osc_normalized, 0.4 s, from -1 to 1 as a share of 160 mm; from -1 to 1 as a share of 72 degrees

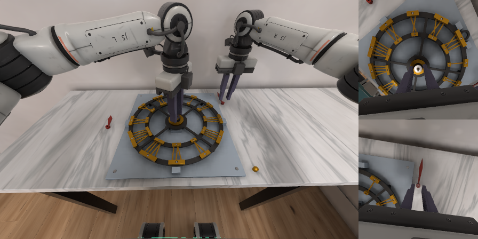R 599 -205 40, 0 0 -100, 2 -100 0, 23. L 462 11 59, 0 0 -100, 90 -43 0, 32. Base. Head 0 46. Camera 151 0 355, 70 0 -72, 0 -100 0

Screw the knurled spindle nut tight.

[0.000, 0.000, 0.000, 0.000, 0.000, 0.000, 0.64, 0.000, 0.000, 0.000, 0.002, 0.001, 0.698, 0.51, 0.000, 0.000, 0.000, 0.000, 0.000]
